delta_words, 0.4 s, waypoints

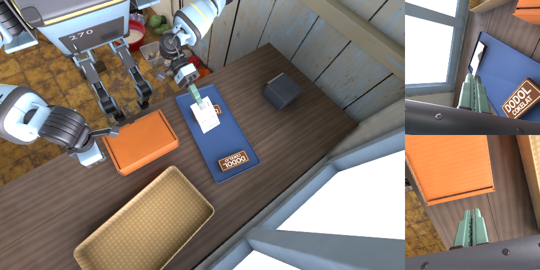R -282 625 193, -1 100 0, 53 0 -85, 3. L 27 603 393, 50 46 -73, -26 89 37, 0. Base. Camera 764, 6 91 40, 100 -7 0

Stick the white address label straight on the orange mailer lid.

R right 0 open 4 L left 146 down 9 near 52 tipnear 3 cw 1 tipright 3 open 1 B500500500
